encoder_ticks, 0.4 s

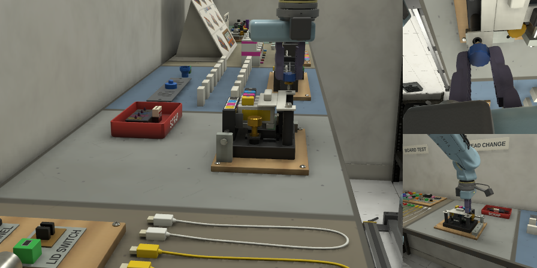R joints 6 0 -1 125 -18 65 -122, 386 -35 973, 0 0 -100, 99 15 0, 20. Torso joints 400. Base. Camera 406 961 1141, 13 -95 -27, -99 -14 -1
2113,2048,2042,3465,1848,2784,655,20,400,0,0,2048

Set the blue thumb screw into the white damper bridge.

2112,2055,2042,3478,1856,2760,662,0,400,0,0,2048
